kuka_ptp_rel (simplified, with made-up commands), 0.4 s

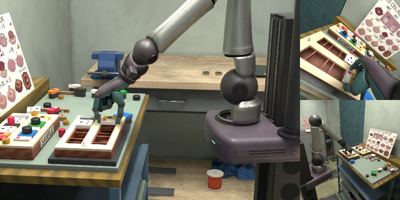R joints 13 5 18 126 -42 18 54, 467 11 71, 0 0 -100, 97 -22 0, 26, tips 15 19 124, 15 74 125, 7 45 63, -11 43 56, -22 42 51. Torso joints 623. Base. Camera 509 1387 547, -12 -95 -29, -99 12 0

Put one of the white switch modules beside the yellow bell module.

PTP_REL {A1 0.17, A2 -0.29, A3 0.16, A4 -0.10, A5 0.87, A6 0.25, A7 -0.86}
GRIP(34.1)
SET_thumb({thumb_x 0.0, thumb_y -6.1, thumb_z 0.1})
SET_index({index_x 0.0, index_y 7.4, index_z 0.2})
SET_middle({middle_x 0.0, middle_y -2.1, middle_z 7.0})
SET_ring({ring_x 0.2, ring_y -1.3, ring_z 4.4})
SET_little({little_x -0.4, little_y -1.0, little_z 3.0})
